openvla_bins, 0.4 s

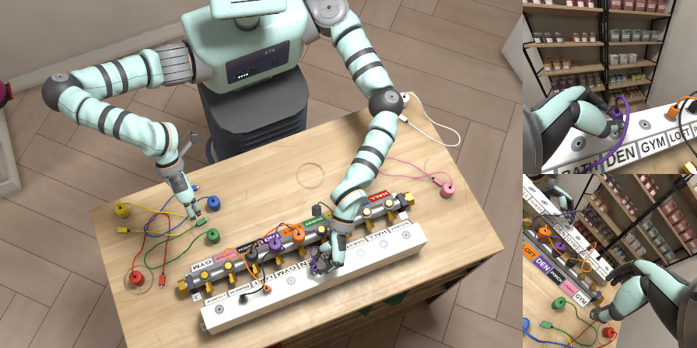R -173 69 1387, 4 39 92, 37 85 -38, 54, tips 12 6 105, 20 72 106, 5 73 105. L 141 237 1442, -60 57 56, -43 -82 38, 4, tips 18 -27 104, 13 -49 105, 6 -38 53. Base. Camera 1572, -4 -39 -92

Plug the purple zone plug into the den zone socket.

128 128 128 128 128 128 171 128 128 128 128 128 128 128 128 128 128 128 128 128 128 128 0 126 128 128 128 127 129 128 128 128 128 128 128
